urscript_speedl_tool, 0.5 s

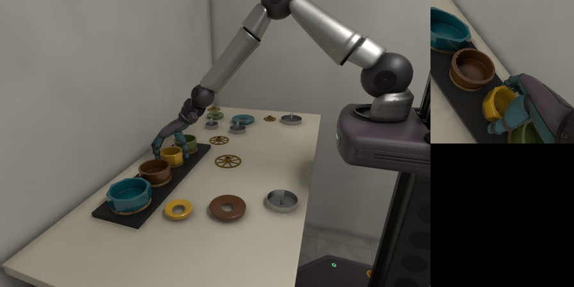R -172 443 864, -4 100 0, -100 -4 -2, 87, tips 15 -4 124, 21 97 125, 4 98 125, -13 99 122, -27 97 106. Base. Camera 490, -2 42 91, 100 5 0

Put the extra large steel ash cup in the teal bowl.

speedl(in_tool([0.000, 0.003, -0.087, 0.00, 0.00, 0.00]), a=5)
rq_move(24)
set_thumb([0.000, 0.000, 0.000])
set_index([0.000, 0.000, 0.000])
set_middle([0.000, 0.000, 0.000])
set_ring([0.000, 0.000, 0.000])
set_little([0.000, 0.000, 0.000])
set_base([0.000, 0.000, 0.000])
